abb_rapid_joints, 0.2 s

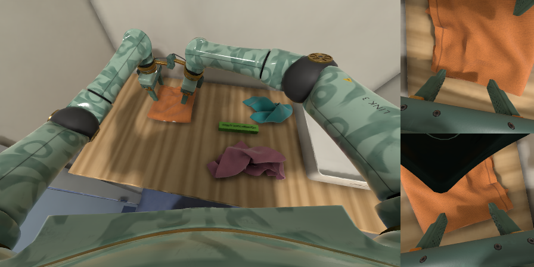R joints 89 3 -94 58 103 -72 -3, 609 45 70, 19 27 -94, 97 -22 13, 77. L joints 66 13 -41 63 80 -120 -33, 633 167 68, 13 -3 -99, -97 21 -13, 77. Torso joints 294. Base. Camera 151 -2 513, 50 -2 -87, -3 -100 0
T_ROB_R: MoveAbsJ [88.8,3.3,-93.7,58.3,103.1,-72.3,-2.7], vmax, fine, tool0;
T_ROB_R: g_MoveTo 77.0;
T_ROB_L: MoveAbsJ [66.0,12.9,-40.8,63.1,80.4,-120.4,-32.8], vmax, fine, tool0;
T_ROB_L: g_MoveTo 77.3;
Set_torso [294.3];
Set_base [0.0,0.0,0.0];

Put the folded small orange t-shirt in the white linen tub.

T_ROB_R: MoveAbsJ [90.2,7.3,-95.9,71.7,100.0,-72.4,8.0], vmax, fine, tool0;
T_ROB_R: g_MoveTo 67.0;
T_ROB_L: MoveAbsJ [60.7,18.7,-40.2,77.7,87.7,-128.7,-22.9], vmax, fine, tool0;
T_ROB_L: g_MoveTo 67.3;
Set_base [0.2,0.0,0.0];
